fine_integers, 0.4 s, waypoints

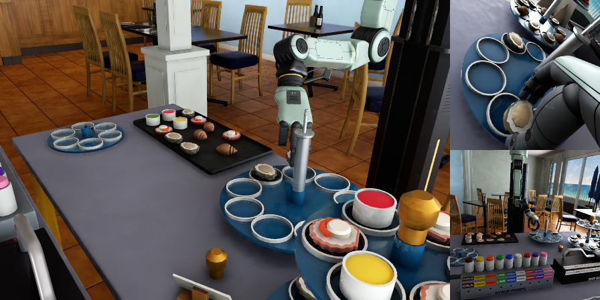R 476 258 102, 0 -1 -100, 34 94 -1, 63, tips 20 13 149, 31 93 150, 8 97 150, -13 52 68. Base. Camera 903 1034 517, -27 -86 -43, -96 29 1
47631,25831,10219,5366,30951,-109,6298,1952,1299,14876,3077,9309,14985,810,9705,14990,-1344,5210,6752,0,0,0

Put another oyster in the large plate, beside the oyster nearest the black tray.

47126,27409,7843,5007,30994,23,4844,1968,2527,14843,3056,8721,14969,815,8999,14879,-1342,5218,6755,-12,0,2
